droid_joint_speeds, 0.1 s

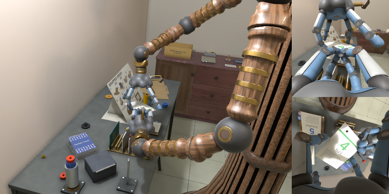R joints 45 56 -112 100 63 -70 6, 526 -58 232, -11 21 -97, 55 83 12, 112, tips 0 -66 179, 146 0 158, 0 66 179, -145 0 158. L joints 89 27 -126 73 139 -56 7, 499 14 226, 25 -97 0, -68 -18 71, 5, tips 0 12 177, 11 1 177, -1 -12 177, -12 0 177. Torso joints 712. Base. Camera 263 1052 878, 19 -87 -46, -97 -25 7

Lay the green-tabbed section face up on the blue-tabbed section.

[0.03, -0.01, -0.01, 0.01, -0.01, 0.03, -0.03, 0.47, 0.000, 0.018, 0.000, 0.000, 0.000, 0.000, 0.000, -0.017, 0.000, 0.000, 0.000, 0.000, 0.00, 0.00, 0.00, 0.01, 0.00, 0.00, 0.00, 1.00, 0.000, 0.000, 0.000, 0.000, 0.000, 0.000, 0.000, 0.000, 0.000, 0.000, 0.000, 0.000, 0.000, 0.000, 0.000, 0.00]
